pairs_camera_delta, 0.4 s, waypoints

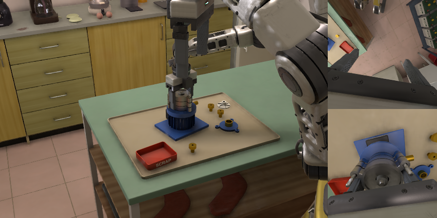R 67 -24 1460, 3 87 48, 80 -31 51, 70. L 55 -95 732, 3 87 49, -37 46 -81, 110. Base. Camera 804, -3 -87 -49

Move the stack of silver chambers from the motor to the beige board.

R: position x=+0 y=-24 z=-13 grip=-13 | L: position x=+0 y=+0 z=+0 | base forward=+0 left=+0 turn_left=+0.0
